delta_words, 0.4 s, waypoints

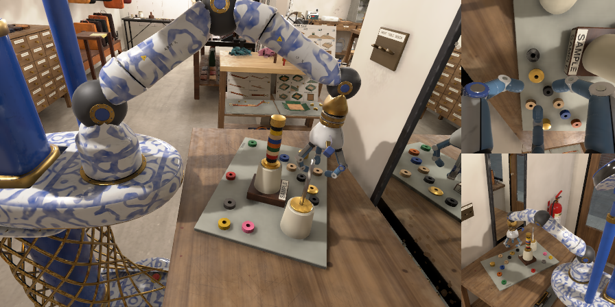R 269 429 599, -2 100 0, -71 -1 71, 49, tips 0 -33 133, 28 16 133, -28 16 133. Base. Camera 1382, 3 54 84, 100 -6 0

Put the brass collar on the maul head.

R right 5 down 71 away 5 ccw 2 open 1t500500500i500501500m500501500 B500500500
